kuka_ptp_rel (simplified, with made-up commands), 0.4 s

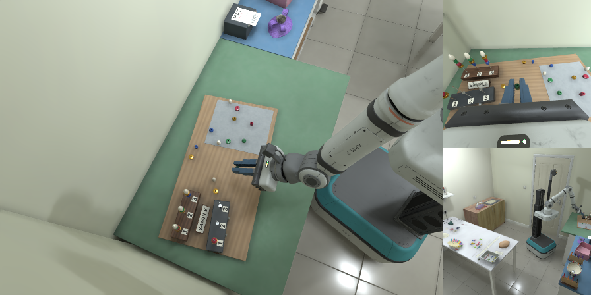R joints -62 45 112 -130 39 -21, 452 518 126, 74 37 -56, 45 -89 0, 10. Torso joints 478. Camera 275 721 900, 30 -26 -92, -73 -68 -5

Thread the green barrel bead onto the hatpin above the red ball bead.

PTP_REL {A1 -6.81, A2 2.57, A3 -10.03, A4 11.87, A5 -2.95, A6 -11.14}
GRIP(0.0)
